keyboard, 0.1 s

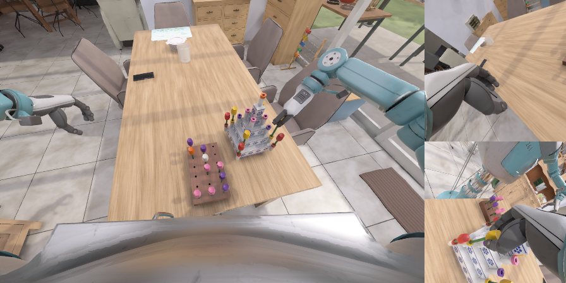R 272 426 367, -11 99 11, -77 -1 -64, 21, tips 16 28 124, 21 64 126, 3 63 126. L -414 353 292, 0 100 0, -7 0 -100, 41, tips 15 -19 124, 21 -75 126, 4 -75 125. Base. Head -2 57. Camera 671, 0 84 54, 100 0 0

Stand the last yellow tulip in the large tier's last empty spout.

R> f1 x15
